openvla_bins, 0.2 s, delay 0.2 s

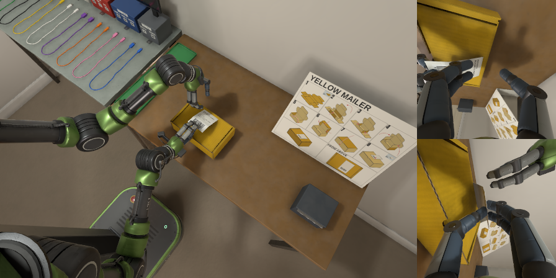R -53 -49 918, 63 -68 38, 5 -45 -89, 0, tips 0 -5 144, 12 6 146, -12 6 146. L -23 -161 945, 28 51 82, 52 -79 31, 47, tips 0 32 145, 12 -32 146, -12 -32 147. Base. Camera 1757, -2 -38 -93

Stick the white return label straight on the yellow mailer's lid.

128 128 129 128 128 128 0 128 128 128 128 128 128 128 128 128 134 138 141 128 128 128 95 128 128 128 128 128 128 128 128 128 128 128 128
